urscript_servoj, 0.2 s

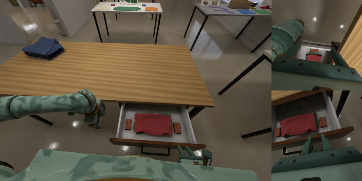R joints 15 62 -98 137 -13 -96 -49, 207 -229 846, 69 1 -72, 2 -100 0, 30. L joints 55 57 -83 134 80 -100 19, 314 212 905, 12 -1 -99, 99 1 12, 100. Torso joints 392. Base. Camera 122 6 1421, 60 5 -80, 8 -100 0
servoj([0.2574, 1.0741, -1.7140, 2.3852, -0.2193, -1.6813, -0.8503]) # right
rq_move(186) # right
servoj([0.9569, 0.9971, -1.4517, 2.3383, 1.4015, -1.7480, 0.3324]) # left
rq_move(23) # left
set_torso([0.392])
set_base([0.000, 0.000, 0.0000])

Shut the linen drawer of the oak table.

servoj([0.2002, 1.0278, -1.7374, 2.3145, -0.3160, -1.7055, -0.7914]) # right
servoj([0.9543, 1.0510, -1.4412, 2.3672, 1.3961, -1.7271, 0.3036]) # left
set_base([0.000, 0.000, -0.0001])
